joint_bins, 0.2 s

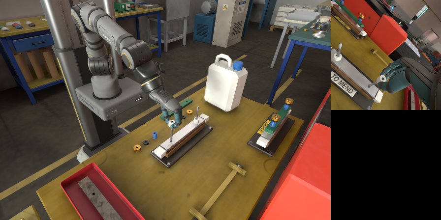R joints 41 24 35 85 -4 39 -9, 585 -78 129, 0 6 -100, 100 1 0, 11, tips 12 26 104, 20 50 106, 5 48 105. Torso joints 365. Base. Camera 876 -404 497, -56 58 -59, 72 70 0

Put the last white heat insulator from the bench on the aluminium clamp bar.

128 128 128 129 128 127 128 0 128 128 128 128 128 128 128 128 128 128 128 128 128
